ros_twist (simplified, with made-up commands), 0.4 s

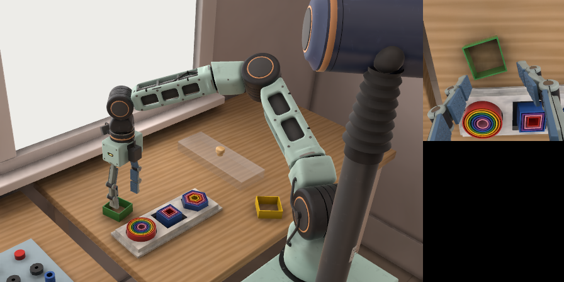R 578 99 72, -1 -1 -100, 22 -98 0, 73. Base. Camera -376 784 970, 58 -62 -52, -70 -71 7

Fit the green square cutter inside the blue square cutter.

twist: {linear: {x: 0.038, y: 0.025, z: -0.009}, angular: {x: 0.01, y: 0.00, z: 0.05}}
gripper: {position: 0.073}
cmd_vel: {linear: {x: 0.000, y: 0.000}, angular: {z: 0.000}}
